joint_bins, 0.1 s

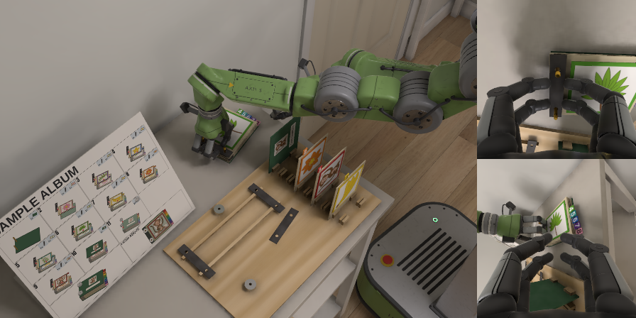R joints -48 39 -27 88 32 -48 148, 512 357 81, 41 78 -47, 13 -56 -82, 11, tips 19 -13 146, 18 14 147, -18 14 146, -18 -13 146. L joints 36 38 33 18 35 -109 109, 549 537 21, -1 -1 -100, 34 -94 0, 16, tips 18 17 130, 18 -16 130, -18 -16 130, -18 16 131. Torso joints 681. Base. Camera -231 1064 1236, 47 -37 -80, -63 -78 -1

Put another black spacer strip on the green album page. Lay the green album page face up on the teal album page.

130 122 130 137 138 117 112 15 127 125 130 128 132 130 128 132 130 128 123 131 128 127 131 128 129 126 129 43 128 129 128 128 127 128 128 127 128 128 129 128 128 128 128 128
